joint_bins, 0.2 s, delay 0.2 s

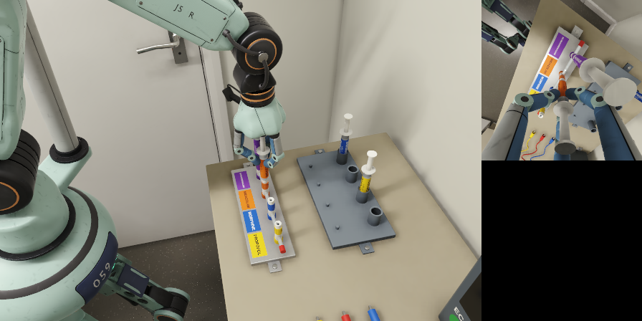R joints -28 13 109 -5 49 7, 382 207 132, 1 1 -100, 91 41 1, 10, tips 0 -11 145, 12 8 145, -11 7 145. Torso joints 255. Base. Camera 517 -303 650, -24 67 -70, 96 25 -9

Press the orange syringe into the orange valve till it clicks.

128 128 127 128 129 128 0 128 126 130 131 130 130 126 129 130 128 128 128 128
